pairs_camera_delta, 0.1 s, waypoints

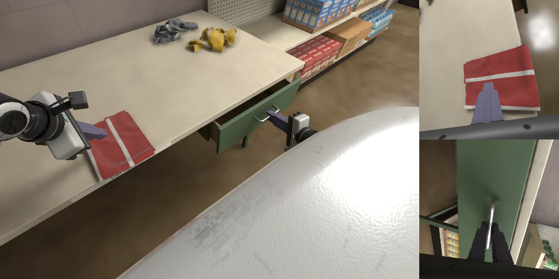R 241 -96 810, -43 -49 76, -16 -79 -59, 11. L -289 -14 536, 3 8 100, 56 82 -9, 0. Base. Head -38 52. Camera 1318, 0 -61 -79

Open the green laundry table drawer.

R: position x=+10 y=+9 z=-10 rotation rx=-1.1 ry=-0.2 rz=+1.1 grip=-11 | L: position x=+1 y=+0 z=-1 rotation rx=+0.5 ry=-0.2 rz=+0.3 grip=+1 | base forward=+0 left=+0 turn_left=+0.1 | head pan=+0.4 tilt=-0.1
